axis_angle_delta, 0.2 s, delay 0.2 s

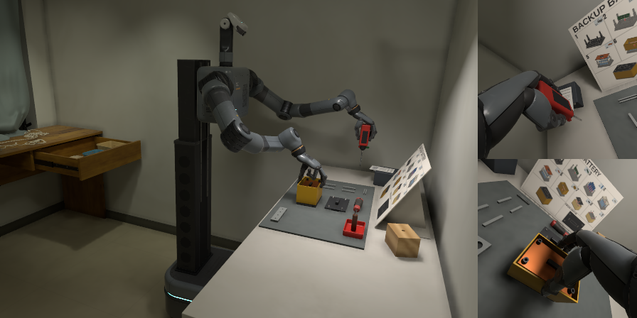R 490 -75 95, 0 -1 -100, 100 -6 0, 81, tips 17 -3 125, 28 94 125, 6 94 125, -14 43 56. L 694 284 243, 1 2 -100, -99 -16 -2, 36, tips 13 -21 123, 26 -72 125, 6 -75 125, -14 -67 121. Base. Camera 654 -1564 613, -31 91 -28, 94 33 3

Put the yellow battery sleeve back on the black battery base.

right position: 0.0 0.0 -0.5; rotation: 0.36 0.80 -0.48 0.2; gripper: 6.6; thumb: 0.2 2.3 0.2; index: -0.1 -1.4 0.1; middle: 0.0 -1.4 -0.1; ring: 0.0 0.0 0.0
left position: -0.1 0.0 0.2; rotation: 0.56 -0.83 -0.02 0.1; gripper: 2.1; thumb: 0.7 -3.2 -1.0; index: -0.2 2.0 -0.5; middle: 0.0 1.2 -0.3; ring: 0.0 0.0 0.0
base: 0.0 0.0 0.0
